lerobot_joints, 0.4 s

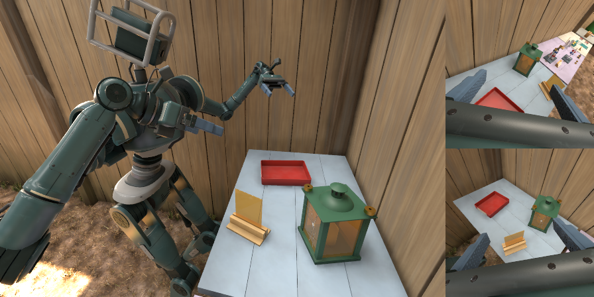R joints 50 65 -7 144 -83 75 5, 343 -157 422, 55 64 -53, 83 -50 25, 110. L joints 16 56 31 105 -75 88 -23, 437 386 390, 60 -68 -41, -70 -70 13, 110. Torso joints 431. Base. Camera 586 -582 614, -38 81 -45, 92 39 -6
{"right_j1.pos": 50.3, "right_j2.pos": 65.5, "right_j3.pos": -6.9, "right_j4.pos": 143.9, "right_j5.pos": -83.3, "right_j6.pos": 75.5, "right_j7.pos": 5.3, "right_grip.pos": 100, "left_j1.pos": 16.2, "left_j2.pos": 56.2, "left_j3.pos": 30.9, "left_j4.pos": 104.8, "left_j5.pos": -75.3, "left_j6.pos": 88.4, "left_j7.pos": -23.4, "left_grip.pos": 100, "t1.pos": 431.0, "forward.pos": 0.0, "left.pos": 0.0, "turn_left.pos": 0.0}

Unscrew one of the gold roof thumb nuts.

{"right_j1.pos": 50.2, "right_j2.pos": 65.7, "right_j3.pos": -6.4, "right_j4.pos": 144.1, "right_j5.pos": -83.1, "right_j6.pos": 75.4, "right_j7.pos": 5.5, "right_grip.pos": 100, "left_j1.pos": 16.1, "left_j2.pos": 56.1, "left_j3.pos": 31.2, "left_j4.pos": 105.1, "left_j5.pos": -75.2, "left_j6.pos": 88.6, "left_j7.pos": -23.3, "left_grip.pos": 100, "t1.pos": 431.0, "forward.pos": 89.8, "left.pos": 19.5, "turn_left.pos": 5.8}
